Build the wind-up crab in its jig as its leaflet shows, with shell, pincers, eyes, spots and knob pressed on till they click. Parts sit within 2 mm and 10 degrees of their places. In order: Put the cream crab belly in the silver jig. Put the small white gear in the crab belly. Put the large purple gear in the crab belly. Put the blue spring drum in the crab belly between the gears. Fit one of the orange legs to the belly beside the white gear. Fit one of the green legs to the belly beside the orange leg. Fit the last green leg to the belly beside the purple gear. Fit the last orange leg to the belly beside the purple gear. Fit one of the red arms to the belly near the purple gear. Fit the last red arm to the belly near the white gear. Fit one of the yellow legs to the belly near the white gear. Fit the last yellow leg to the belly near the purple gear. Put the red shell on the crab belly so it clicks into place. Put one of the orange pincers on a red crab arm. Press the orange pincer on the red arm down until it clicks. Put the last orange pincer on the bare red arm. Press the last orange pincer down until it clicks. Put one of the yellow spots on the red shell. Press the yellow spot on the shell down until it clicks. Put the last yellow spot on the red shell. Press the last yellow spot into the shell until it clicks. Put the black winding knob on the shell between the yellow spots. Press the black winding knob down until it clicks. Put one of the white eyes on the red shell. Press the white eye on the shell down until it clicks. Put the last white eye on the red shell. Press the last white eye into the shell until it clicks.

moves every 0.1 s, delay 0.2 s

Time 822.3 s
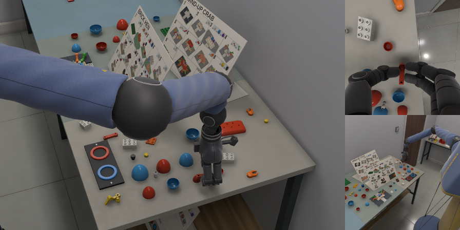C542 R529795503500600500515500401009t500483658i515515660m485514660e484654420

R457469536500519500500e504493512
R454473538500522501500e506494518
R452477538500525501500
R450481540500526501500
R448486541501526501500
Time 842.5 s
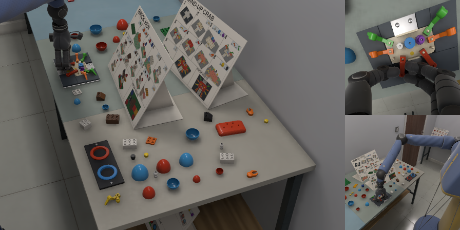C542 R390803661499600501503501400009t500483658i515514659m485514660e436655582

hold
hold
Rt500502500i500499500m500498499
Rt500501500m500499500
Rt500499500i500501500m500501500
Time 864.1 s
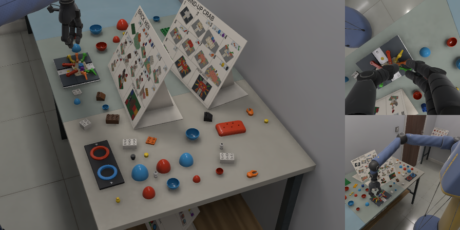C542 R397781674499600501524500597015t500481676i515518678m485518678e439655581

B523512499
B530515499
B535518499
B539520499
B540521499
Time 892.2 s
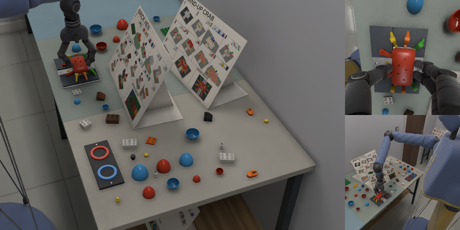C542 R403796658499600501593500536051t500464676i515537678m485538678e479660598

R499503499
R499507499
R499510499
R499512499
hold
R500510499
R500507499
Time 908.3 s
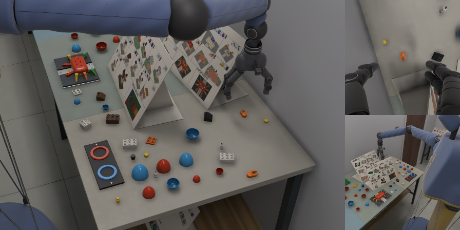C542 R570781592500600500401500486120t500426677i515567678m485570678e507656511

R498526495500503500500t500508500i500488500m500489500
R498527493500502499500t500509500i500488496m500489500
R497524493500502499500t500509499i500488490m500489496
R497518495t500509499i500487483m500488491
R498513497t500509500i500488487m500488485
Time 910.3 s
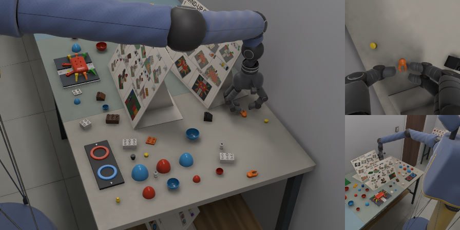C542 R570801590500600500400500492027t500474659i515523660m485524660e506667514

R498507499
R499506499
R499504500
hold
R498500500
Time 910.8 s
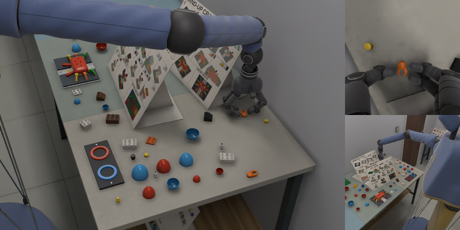C542 R570807590500600500400500492027t500475659i515523660m485524660e505671516

hold
hold
R498499499t500505500i500495500m500495500
R498498499
Ri500495500m500495500
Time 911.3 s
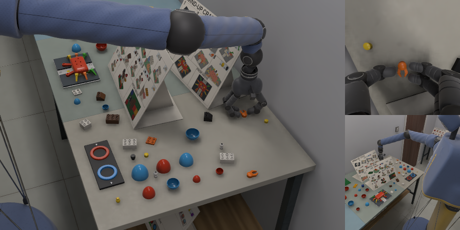C542 R570807590500600500400500492026t500475659i515523660m485524660e505671516

Rt500503500i500495500m500495500
Rt500498500i500495500m500500501
Rt500499499i500500499m500499499
Rt500502498i500500498m500498498
Ri500500499
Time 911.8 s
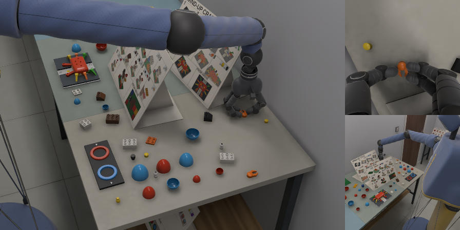C542 R570807590500600500400500492017t500478659i515517660m485519661e505671516

Rt500503499i500498500
hold
Rm500497500
hold
Rm500497499
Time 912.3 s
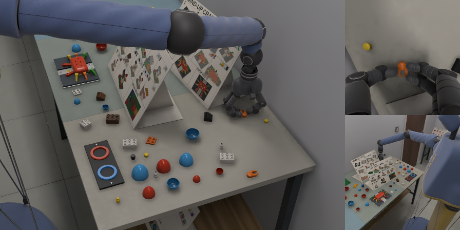C542 R570807590500600500400500492016t500479658i515517660m485518660e505671516

R499498499
R499497499
R498495500
R498494500
R499492499
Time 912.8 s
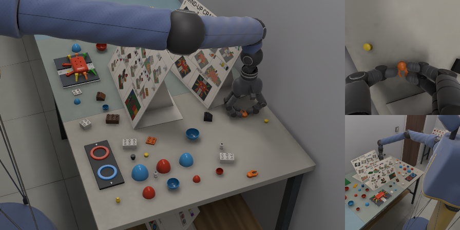C542 R570806590500600500400500492016t500479658i515517660m485518660e505670516

R499490499
R497487498
R495483496e501493497
R493475493e501487491
R490467490
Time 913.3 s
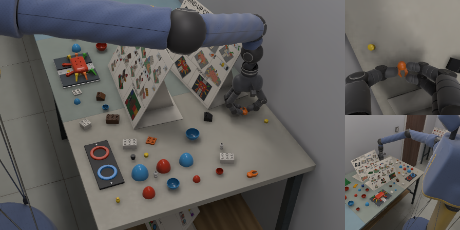C542 R569801589500600500400500492016t500479658i515517660m485518660e506667512

R485458490501499500500
R479450491503497499500
R473445494506496498500
R468444498508494497500
R464446504510492497500e491483453
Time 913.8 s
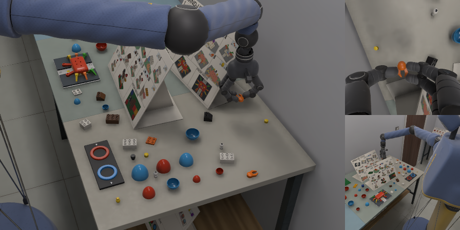C542 R562780585502600504401503489016t500479658i515517660m485518660e506658497

R460448510511491497500
R457451516512490498500
R455455519511489499500
R453459522511488499500
R452462525511488500500
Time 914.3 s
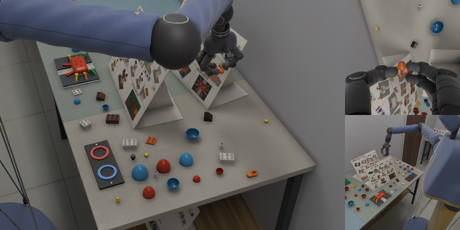C542 R541752590508597524404514475016t500479658i515517660m485518660e500649470

R450465526510487501500e495495488
R448468527509487502500e497494494
R446471529508486503500e500497499
R445476529506486503500e503499505
R444482529504486503500e506497513
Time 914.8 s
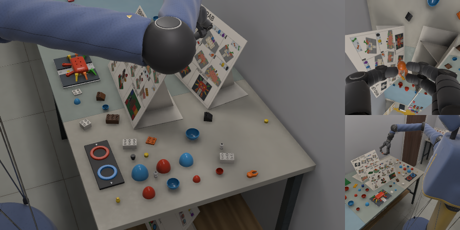C542 R514733604500591542412520457016t500479658i515517660m485518660e497646462

R442488529502485503500e508498522
R440495528501485503500e509498527
R440502526500486503500t500502500i500497498m500497498e510500529
R440509524499487503500e510501534
R440517521498487502500
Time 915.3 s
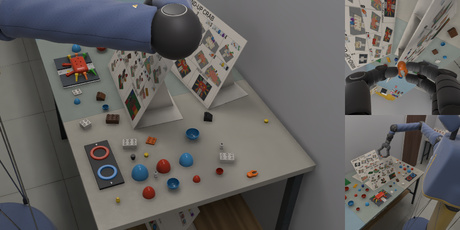C542 R482727620485588544426520436016t500479658i515517660m485518660e500644472

R442522519497488500500
R443527517496488499500
R444533516494488498500t500503499i500499500m500497499e508507556
R446535516494489496500e503506565
R447536516494489494500
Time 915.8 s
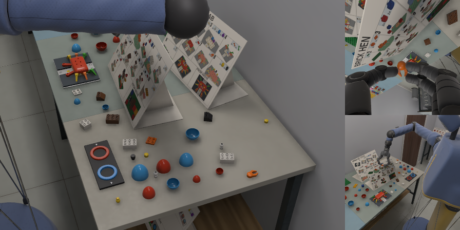C542 R447741631475591532445514418016t500479659i515516659m485518660e506647505

R448536516494489494500
R451534516494489494500
R454533517495489494500
R459528517495490493500
R461525517495491492500e479516568
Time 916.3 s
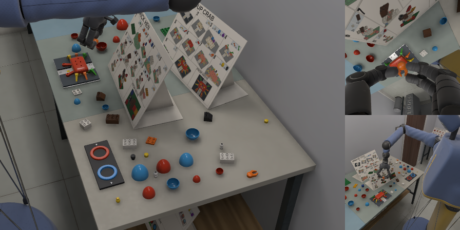C542 R422760639479596518463509407016t500479659i515516660m485518660e505652538

R463524518495492492500e473514569
R463524519495492492500
R464523521495493491500
R465523521495494492500
R466525522496495494500
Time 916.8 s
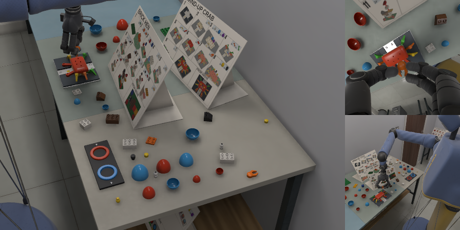C542 R402775650491599505480503402016t500479659i515516660m485518660e492659578

R469527520497496495500e463513547
R475525517e468497539
R482522513500499499500e477487528
R489516508e486493516
R494511504e495504505
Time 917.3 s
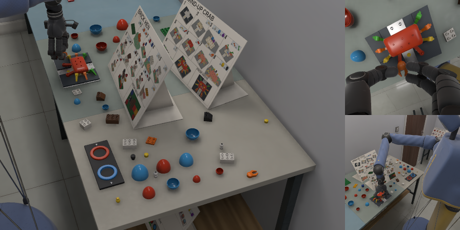C542 R386790660500600498488498401016t500479659i515516660m485518660e471663607

R498506501
R498503500
R498500500
hold
hold
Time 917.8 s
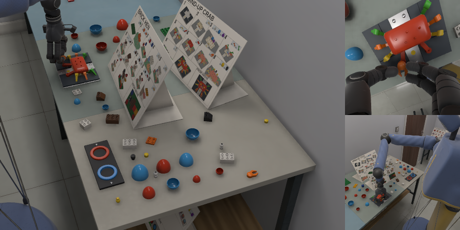C542 R384795662500600498488498401016t500479659i515516660m485518660e466663612

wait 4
R499501499
R498503499
R498506499500501501500
R498508498500502502500
R499508498500501502500
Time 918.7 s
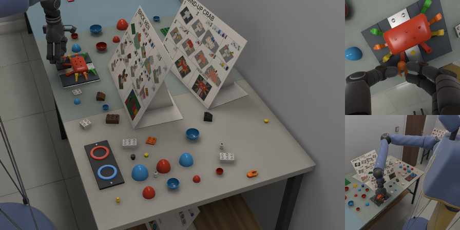C542 R384796662500600498488498401016t500479659i515516660m485518660e467664612

R499507499500500502500
R498505500
R498503500
hold
hold
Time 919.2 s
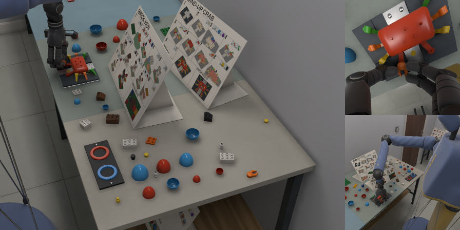C542 R384801661496600498487498401016t500479659i515516660m485518660e468668610

hold
Rt500502499m500498499
Rt500500501i500499500m500499500
Rt500498500i500502500m500502500
Rt500497500i500503500m500503500
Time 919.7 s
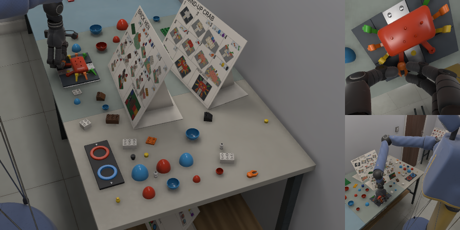C542 R384801661496600498487498401016t500479659i515516660m485518660e468668610

Rt500496500i500505500m500505500
Rt500495500i500506500m500505500
Rt500498500i500505500m500504500
hold
hold
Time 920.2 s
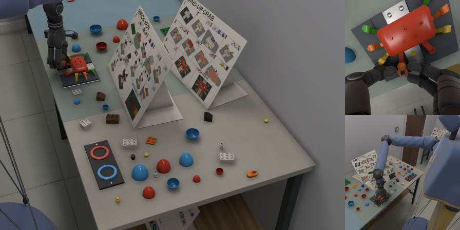C542 R384801661496600498487498401025t500475659i515521660m485522660e468668610

hold
R499498500
R499496500
R499493500500501499500
R498491499501501498500
R498491500501500498500
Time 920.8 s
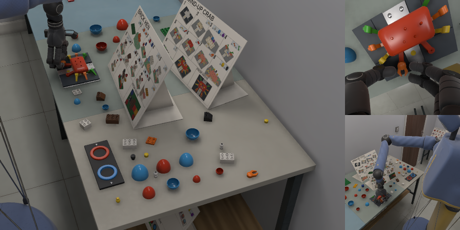C542 R384800661496600498486498401028t500474659i515524660m485524660e468668610

R498493500501499498500
R499496500501500498500
R499498500
hold
hold
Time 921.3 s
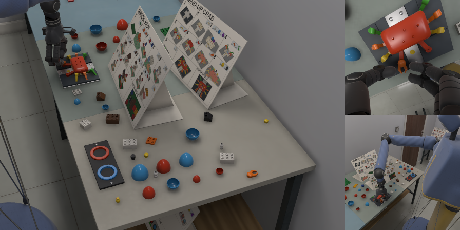C542 R383797661500600500486500401028t500474659i515524660m485525660e467665611

R499499503500498500500
R498499506500495500500
R497499510500491499500
R497499513500488499500
R498500511500490500500
R498501505500495500500
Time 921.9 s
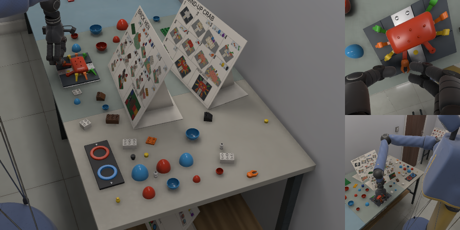C542 R383797664500600500494500400028t500474659i515524660m485525660e466664613

R499500502500498500500
hold
R499502500
R498506499
R498507499
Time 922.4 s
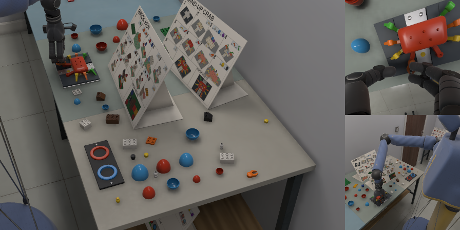C542 R383797667500600500504500400028t500474659i515524660m485525660e464663615

R499509499
R499511499i500502504
R499512500i500503506e500506499
R498511500i500505508
Ri500505509
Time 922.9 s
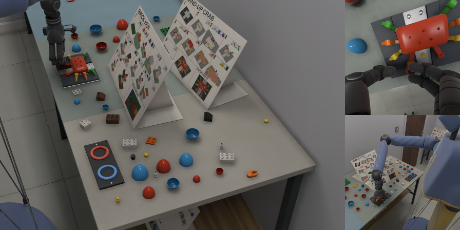C542 R383800666501600499504499400027t500474659i515522654m485525660e463665615

Ri500506510
R498507501i500507511
R498491503i500507512
R498476503i500509513
R499479495i500505505
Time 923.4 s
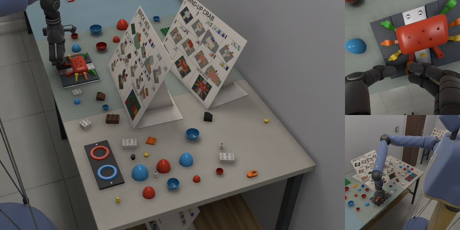C542 R383800666501600499504499400027t500474659i515522655m485524660e462664616

R500489487i500497497
R500496484i500495494
R500498487
R500499493
R499499498
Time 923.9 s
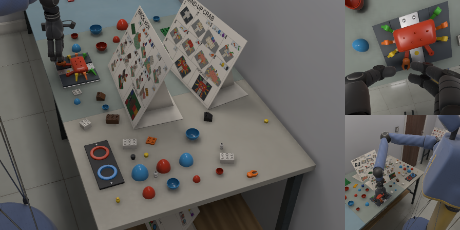C542 R383792662500600500504500400028t500474659i515525662m485524660e467660612

hold
hold
hold
R499498500t500498500i500502500m500502500
R499496500
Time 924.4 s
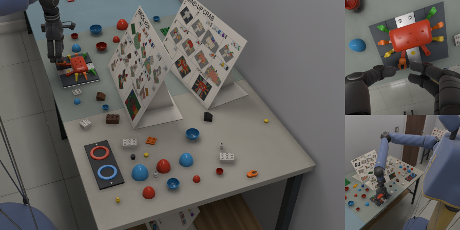C542 R384792661500600500504500400028t500474659i515525661m485524660e467660612

R500492498
R502487496
R507482490
R514480484
R522479475e523481474
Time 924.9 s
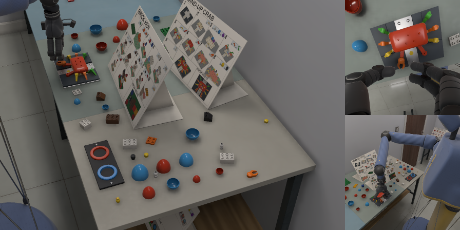C542 R385788660500600500504500400032t500472659i515526661m485526660e468657611

R528479467
R534480460500499500500
R538483455
R539485453500499501500e536486439
R539487452500499502500e533488434
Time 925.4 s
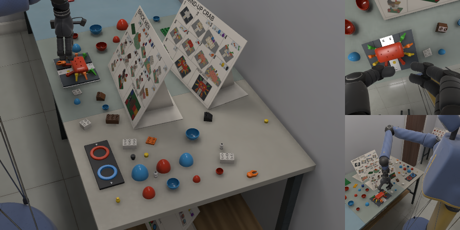C542 R403776639500600501504501400032t500472659i515527661m485526660e486646587

R538489452500499501500e531491430
R537491452500498501500e527493427
R536493454
R535494455500499500500
R534494454500499500500
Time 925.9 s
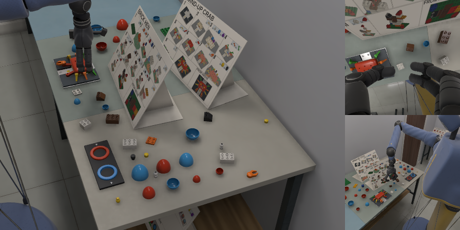C542 R424771613497600503507503400032t500472659i515527661m485526660e502641548

R534495454500499500500e509498421
R535496454500498499500e504498421
R535497454500498499500e499500420
R535497455e494503420
R536498455499498499500e489506423
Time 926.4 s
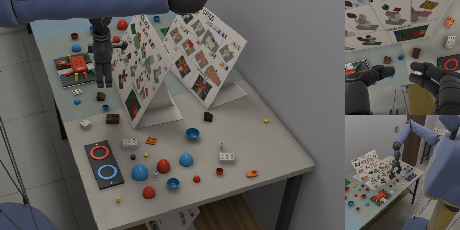C542 R443769589497600505510505401032t500472659i515527661m485526660e506640513

R539499454499498498500e485506423
R541499454499498498500e480509426
R544500455499498498500e476509428
R545502457498498499500e476511438
R548501460498498499500e476511447
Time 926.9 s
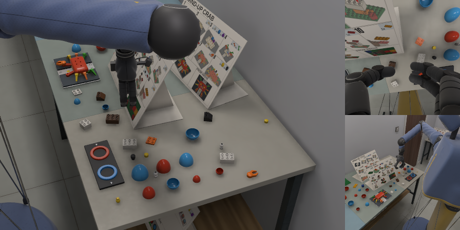C542 R465769564498600504514504401032t500472659i515527661m485526660e499642470

R550502462498498498500e477510455
R551504465498498498500e481511466
R554504469498498499500e485508475
R555506471498498499500e490505484
R556508473e494504490
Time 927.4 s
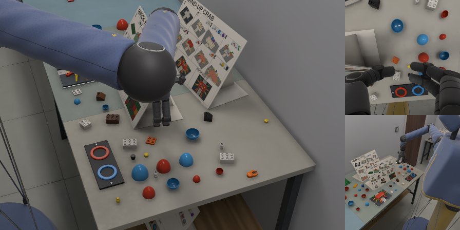C542 R494771542499600502518502402032t500472659i515527661m485526660e486648441

R557509476499499498500
R557511478499498498500
R558512479499498499500
R558513481500498499500
R557516483e511497519
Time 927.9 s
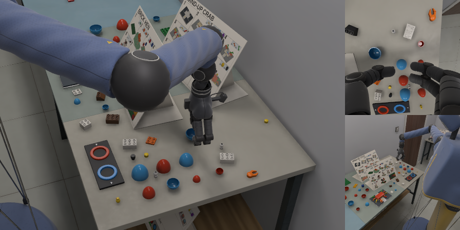C542 R526777527499600500521501402032t500472659i515527661m485526660e483650436

R556518484500499498500e514496525
R552519486
R546521488
R539521491
R529520493e512511525
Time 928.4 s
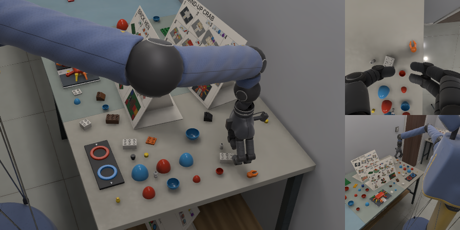C542 R557788517498600501524501403032t500472659i515527661m485526660e490649447

R520517496e510513520
R511513499
R505509500
R501505501
R499502501
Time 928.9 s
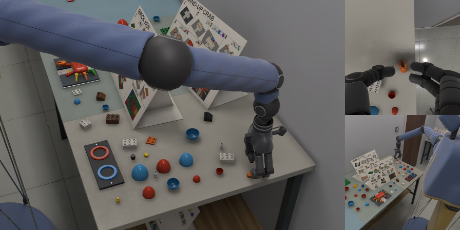C542 R570799513499600500524500403032t500472659i515527661m485526660e495654458

hold
hold
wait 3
R499497501
hold
hold
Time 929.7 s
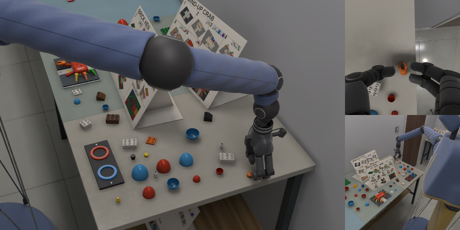C542 R570800514500600500524500403032t500472659i515527661m485526660e495654458

R498500499500499500500
R497502499
R497504498500499500500
R496506498500498500500
R496508498500498500500
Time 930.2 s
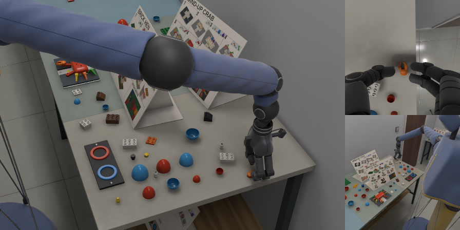C542 R570801514500600500525500403032t500472659i515527661m485526660e495654459

R497509499
R498507499
R499505500
R498503500
R498501500
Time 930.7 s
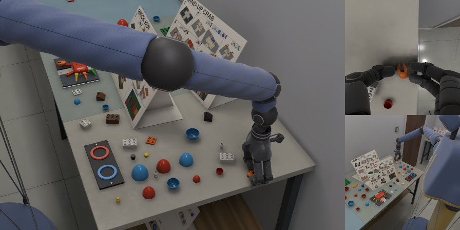C542 R570806513500600500527500404032t500472659i515527661m485526660e496656460

R498501499
hold
hold
R498499499t500506500i500495500m500495500
hold
R498498499
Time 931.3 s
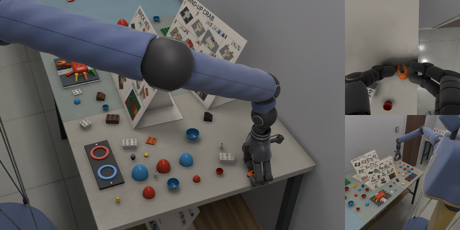C542 R570807513500600500527500404031t500472659i515526660m485526660e496657460

R498498499t500503500i500496500m500496500
Ri500496500m500496500
Rt500502500i500496500m500496500
Rt500498500i500496500m500496500
Rt500500499i500499500m500501500
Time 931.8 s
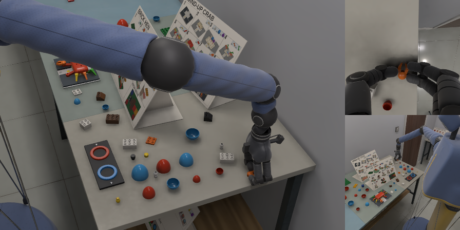C542 R570807513500600500527500404018t500479658i515519660m485519660e496657460

Rt500502498i500499499m500500499
hold
Rt500504499i500499499m500498499
Rt500503500
hold
Ri500497500
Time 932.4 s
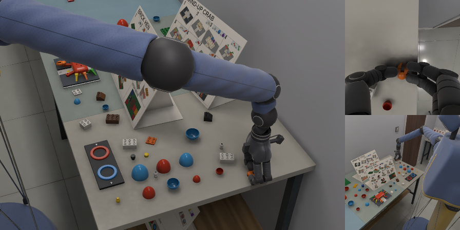C542 R569807513500600500527500404017t500479657i515518659m485518659e496657460

Ri500497499m500498500
hold
hold
hold
R498497500
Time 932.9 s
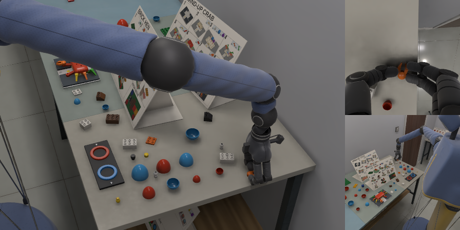C542 R569807513500600500527500404017t500479658i515518660m485518660e496657460

R498496500
R499494500
R499492500
R498490500
R497487501
